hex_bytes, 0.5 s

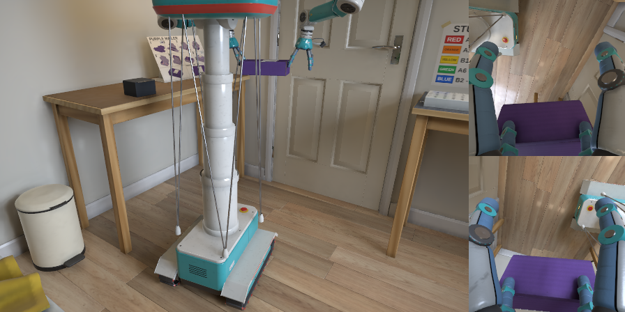R 324 180 1621, -9 99 11, -88 -2 -48, 126, tips 0 -73 123, 73 0 123, 0 70 125, -73 0 123. L -8 184 1722, 14 99 0, -47 7 88, 126, tips 0 73 123, 73 0 123, 0 -73 124, -73 0 123. Base. Camera 1133, 0 38 92, 100 0 0

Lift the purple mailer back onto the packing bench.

7F780380780080080000C8008008008008008008008137E080080080080380380080080080000080080080080080080080083580980E800802B677E3B64
